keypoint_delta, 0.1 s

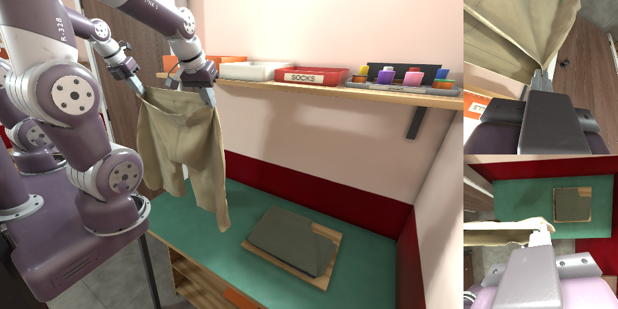R -64 146 665, 26 87 42, 89 -6 -45, 2. L -351 145 862, 30 86 41, -91 14 38, 2. Base. Camera 717, 0 43 90, 100 -1 0

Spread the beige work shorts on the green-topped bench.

R500500500504499497496499501 L500500500495500502503499499 B500500500
